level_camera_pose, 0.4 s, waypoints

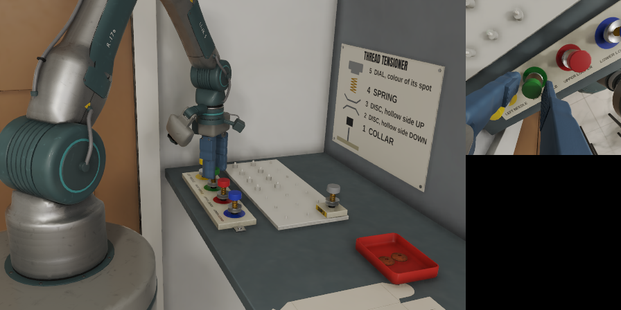R -46 456 1154, 0 100 0, -48 0 -87, 38. Base. Camera 517, 1 33 94, 100 -2 0
R489614538500600500452500413038 B500500500

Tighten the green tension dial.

R493614538500600500544500410038
